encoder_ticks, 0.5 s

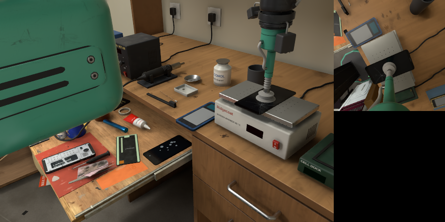R joints -8 60 9 74 0 36 -63, 567 69 213, 0 0 -100, 94 -33 0, 0. Torso joints 856. Camera 50 -249 527, 50 70 -50, 79 -61 -7
1963,2735,2154,2887,2052,2463,1328,0,856

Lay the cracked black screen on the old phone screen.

1900,2509,2268,3159,2050,2115,1314,0,855
